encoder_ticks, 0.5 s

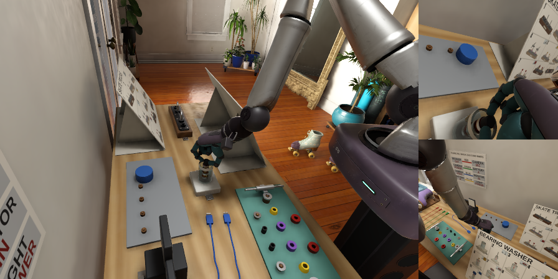R joints 53 56 30 124 26 -40 -41, 451 -178 94, 3 -3 -100, 87 -50 4, 9, tips 18 30 107, 19 62 109, 7 45 63, -10 43 56, -22 42 51. Torso joints 803. Base. Camera 497 379 562, -7 -83 -56, -100 3 8
2651,2682,2390,3458,2344,1594,1582,9,18,30,107,19,62,109,7,45,63,-10,43,56,-22,42,51,803,0,0,2048

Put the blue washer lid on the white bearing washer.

2578,2636,2367,3375,2468,1692,1525,47,17,4,124,15,89,124,7,43,73,-10,40,63,-21,40,57,803,0,0,2048
